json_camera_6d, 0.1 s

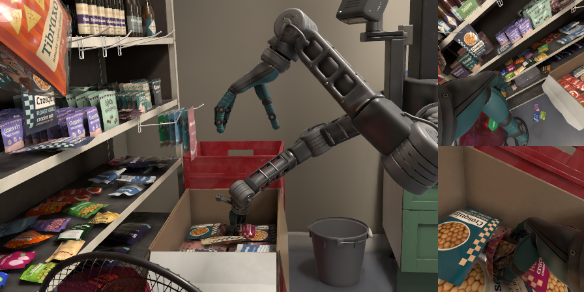R 54 331 1893, -16 96 24, 17 -21 96, 80, tips 15 -1 124, 21 94 125, 4 94 125, -12 95 122. L 64 -45 1057, 5 98 21, 100 -3 -8, 96, tips 15 12 123, 21 -106 124, 4 -106 125, -13 -107 122. Base. Camera 1159, -5 -98 -21
{"right": {"position": [0.054, 0.331, 1.893], "rotation": [-0.972, -0.194, 0.134, 0.174, -0.207, 0.963], "gripper": 0.080, "thumb": [0.015, -0.001, 0.124], "index": [0.021, 0.094, 0.125], "middle": [0.004, 0.094, 0.125], "ring": [-0.012, 0.095, 0.122]}, "left": {"position": [0.064, -0.045, 1.057], "rotation": [0.075, -0.212, 0.974, 0.996, -0.031, -0.084], "gripper": 0.096, "thumb": [0.015, 0.012, 0.123], "index": [0.021, -0.106, 0.124], "middle": [0.004, -0.106, 0.125], "ring": [-0.013, -0.107, 0.122]}, "base": [0.000, 0.000, 0.000]}

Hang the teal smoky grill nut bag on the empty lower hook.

{"right": {"position": [0.054, 0.328, 1.891], "rotation": [-0.972, -0.194, 0.134, 0.175, -0.208, 0.963], "gripper": 0.080, "thumb": [0.015, -0.001, 0.124], "index": [0.021, 0.094, 0.125], "middle": [0.004, 0.094, 0.125], "ring": [-0.013, 0.095, 0.122]}, "left": {"position": [0.064, -0.045, 1.057], "rotation": [0.075, -0.212, 0.974, 0.996, -0.031, -0.084], "gripper": 0.096, "thumb": [0.015, 0.012, 0.123], "index": [0.021, -0.106, 0.124], "middle": [0.004, -0.106, 0.125], "ring": [-0.013, -0.107, 0.122]}, "base": [0.000, 0.000, 0.000]}
